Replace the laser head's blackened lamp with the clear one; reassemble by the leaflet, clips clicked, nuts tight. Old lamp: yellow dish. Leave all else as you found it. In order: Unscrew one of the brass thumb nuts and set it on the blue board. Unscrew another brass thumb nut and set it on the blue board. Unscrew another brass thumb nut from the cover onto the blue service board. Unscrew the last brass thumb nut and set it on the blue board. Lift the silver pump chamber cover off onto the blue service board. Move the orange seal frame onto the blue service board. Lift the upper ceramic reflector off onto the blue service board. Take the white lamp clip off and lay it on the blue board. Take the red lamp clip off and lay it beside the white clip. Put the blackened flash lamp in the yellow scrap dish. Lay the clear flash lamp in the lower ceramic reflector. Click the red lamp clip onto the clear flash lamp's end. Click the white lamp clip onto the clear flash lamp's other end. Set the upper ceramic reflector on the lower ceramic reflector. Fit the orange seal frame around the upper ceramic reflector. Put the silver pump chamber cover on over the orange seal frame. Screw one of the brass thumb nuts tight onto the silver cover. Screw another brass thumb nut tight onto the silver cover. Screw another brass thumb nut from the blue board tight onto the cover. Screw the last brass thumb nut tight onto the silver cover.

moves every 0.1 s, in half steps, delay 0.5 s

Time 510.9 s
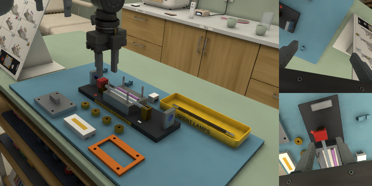C528 R484578423501600500570499571044e493491364 L434544453500600500413500549110e381473418

R584544493
R561558496
R535556499
R514542500
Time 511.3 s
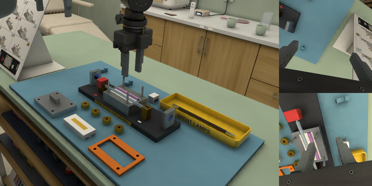C528 R501578422500600500570500571044e496492362 L435544453500600500413500549110e381473418

R504522501
R500510500e502512500
Re502512500
hold
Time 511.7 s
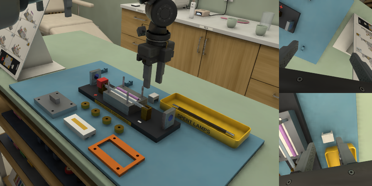C528 R517588421500600500570500571044e498501363 L435544453500600500413500549110e380473418

hold
hold
hold
hold
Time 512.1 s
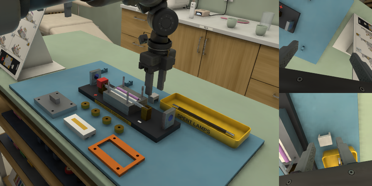C528 R517592421500600500570500571044e498503363 L434544453500600500413500549110e381473418

hold
R500512500
R500524500
R498532498
R500528500
R500520500
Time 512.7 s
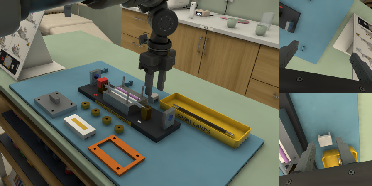C528 R517592421500600500570500571044e499504363 L434544453500600500413500549110e381473418

R500510500
hold
R500502500
hold
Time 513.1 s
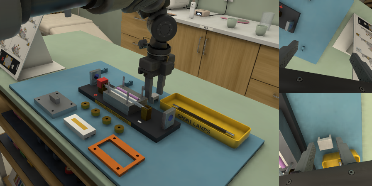C528 R517597421500600500570500571044e499508363 L434544453500600500413500549110e381473418

hold
hold
R498500500500498500477
hold
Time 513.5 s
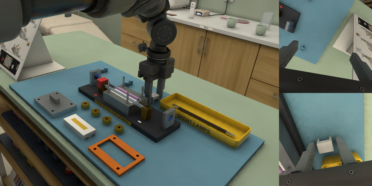C528 R517598421500600500570500571044e499509364 L434544453500600500413500549110e381473418

R500498500500500500500
hold
hold
hold
R498498498
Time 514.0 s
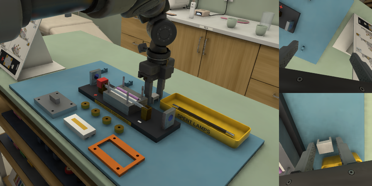C528 R517598421500600500570500572037e498509364 L434544453500600500413500549110e381473418

R498494498500500500490
R500488500
R500484500
R498464498498500502500
R498434489495500505500
R492408472492500509500
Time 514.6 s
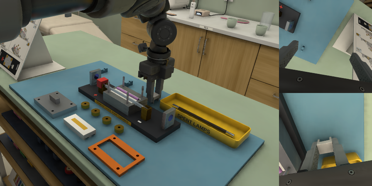C528 R517598421500600500570500571028e499508364 L434544453500600500413500549110e381473418

R487402445491500509500
R481424416491500509500
R477458391490500511500e565442411
R476498385488500510500e565470411
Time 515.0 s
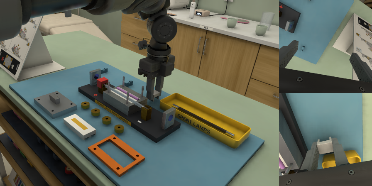C528 R517595420500600500570500571028e499507363 L435544453500600500413500549110e381473418

R476530395488500510500e554498428
R482542426491500509500
R490536462
R498522489
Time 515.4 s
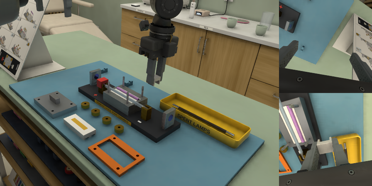C528 R515578412495600495570507571028e503494356 L434544453500600500413500549110e381473418

hold
R498504500
hold
hold
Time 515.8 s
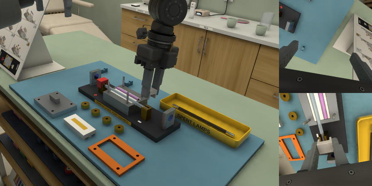C528 R511582391489599488569517571028e515492341 L435544452500600500413500549110e381473418

hold
R500502500
R500506500
R498508502
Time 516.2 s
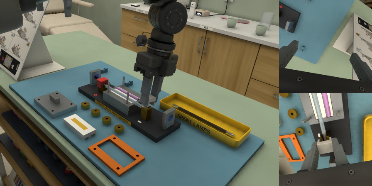C528 R511584391488599488569517570028e515493341 L434544453500600500413500549110e381473418

R498508502
R498508500
hold
R497502495
R496500497502500498500
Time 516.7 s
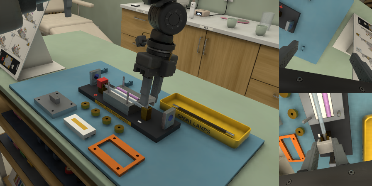C528 R511584391488599488569517570028e515494342 L434544453500600500413500549110e381473418

R496500497507500495500
R498502498509500491500
R498504498512500488500
R498506498512500488500
